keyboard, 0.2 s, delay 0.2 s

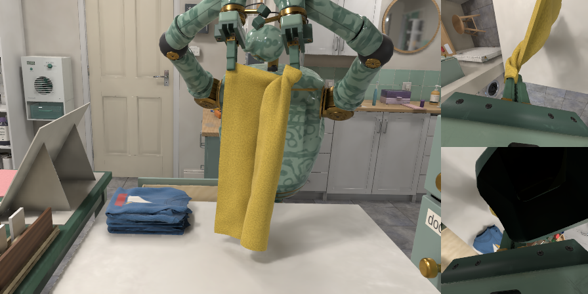R 30 57 967, -1 89 -46, -26 -45 -86, 3. L 179 63 913, 4 89 -45, 29 42 86, 3. Base. Camera 1346, 1 26 96, 100 -3 0

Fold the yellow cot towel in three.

R> x3 L> x3
